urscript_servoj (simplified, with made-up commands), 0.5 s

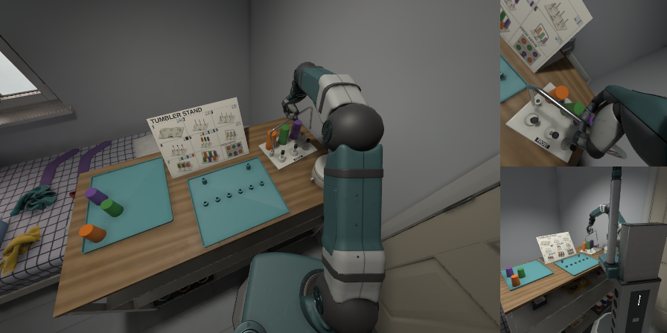R joints -12 41 65 51 -28, 704 135 241, -12 -31 -94, 79 55 -28, 0, tips 18 35 106, 19 52 108, 7 45 62. Torso joints 621. Base. Camera 14 188 765, 59 12 -79, 20 -98 0
servoj([-0.2101, 0.7179, 1.1361, 0.8935, -0.4856])
rq_move(255)
set_thumb([0.018, 0.035, 0.106])
set_index([0.019, 0.052, 0.108])
set_middle([0.007, 0.045, 0.062])
set_torso([0.621])
set_base([0.000, 0.000, 0.0000])

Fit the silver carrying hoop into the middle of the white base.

servoj([-0.2087, 0.7335, 1.1205, 0.9028, -0.4870])
set_thumb([0.018, 0.042, 0.102])
set_index([0.022, 0.040, 0.099])
set_middle([0.007, 0.045, 0.063])
set_base([0.000, 0.000, 0.0002])
